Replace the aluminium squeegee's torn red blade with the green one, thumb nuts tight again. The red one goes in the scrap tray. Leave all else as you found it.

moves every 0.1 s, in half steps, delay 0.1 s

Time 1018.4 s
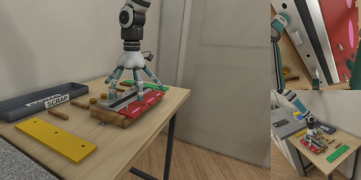C519 R496546394500600500478500403151t500417647i612464630m547565647r449570647l387463629e538398357

Ri501500499r502498500
Rr502498500
Rr501498500
R500494500
R500478500r501498499
R501462498501508503500
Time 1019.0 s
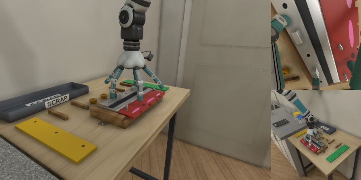C519 R496545394500600500478500403147t500419646i613464629m547566646r451567647l387463629e538398357

R504460498504540508500r501499500
R503464499507574512500t500502500m499497500r501498500
R499472504506588516500t500505500m496495500r503496500
R498478511507590519500t500508500m495492500r505493500
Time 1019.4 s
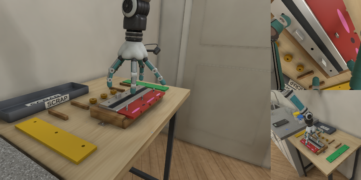C519 R496537394494600505443501418143t500420646i613464629m547564646r453565646l387463629e542391354

R497482515504590519500t500510500m494491500r506492500
R495484518502588523500t500509500m493491500r507491500
R493486522500586524500t500507500m493491500r507491500
R494486520497584527500t500505500m493491500r507491500
